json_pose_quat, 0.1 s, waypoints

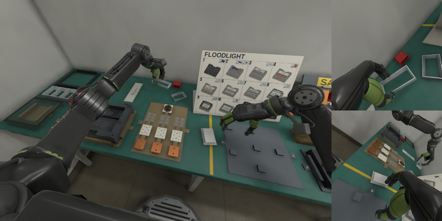R 431 -196 79, 0 0 -100, 13 99 0, 73, tips 15 3 125, 24 90 125, 6 91 125, -10 40 66, -22 39 60. L 702 188 73, -1 0 -100, -95 30 1, 39, tips 15 -20 124, 24 -74 125, 6 -75 125, -10 -43 56, -22 -42 51. Base. Head 12 48. Camera 100 16 507, 65 14 -75, 21 -98 0
{"right": {"position": [0.431, -0.196, 0.079], "rotation": [0.002, -0.063, -0.998, 0.000], "gripper": 0.073, "thumb": [0.015, 0.003, 0.125], "index": [0.024, 0.090, 0.125], "middle": [0.006, 0.091, 0.125], "ring": [-0.010, 0.040, 0.066], "little": [-0.022, 0.039, 0.060]}, "left": {"position": [0.702, 0.188, 0.073], "rotation": [0.003, 0.591, -0.807, -0.004], "gripper": 0.039, "thumb": [0.015, -0.020, 0.124], "index": [0.024, -0.074, 0.125], "middle": [0.006, -0.075, 0.125], "ring": [-0.010, -0.043, 0.056], "little": [-0.022, -0.042, 0.051]}, "base": [0.000, 0.000, 0.000], "head": [0.210, 0.839]}

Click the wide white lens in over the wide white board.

{"right": {"position": [0.439, -0.144, 0.077], "rotation": [0.003, 0.016, -1.000, -0.002], "thumb": [0.015, 0.003, 0.124], "index": [0.024, 0.091, 0.125], "ring": [-0.010, 0.040, 0.067], "little": [-0.021, 0.040, 0.059]}, "left": {"rotation": [0.003, 0.588, -0.809, -0.001], "gripper": 0.025, "thumb": [0.016, -0.031, 0.122], "index": [0.023, -0.069, 0.124], "middle": [0.006, -0.069, 0.124], "ring": [-0.010, -0.042, 0.056], "little": [-0.021, -0.041, 0.051]}}
